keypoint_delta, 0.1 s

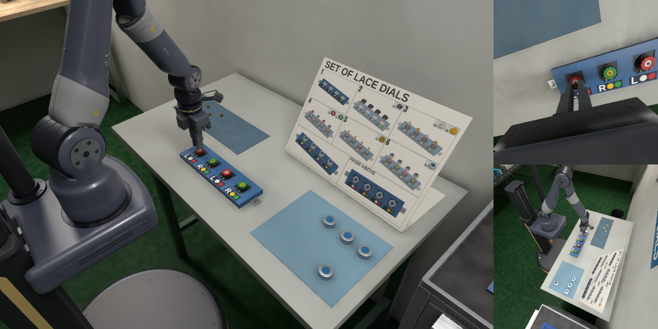R -192 654 866, 0 100 1, 65 1 -76, 11. Base. Camera 710, -4 65 76, 100 6 0

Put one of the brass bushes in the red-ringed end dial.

R501507501503501497497501503 B500500500
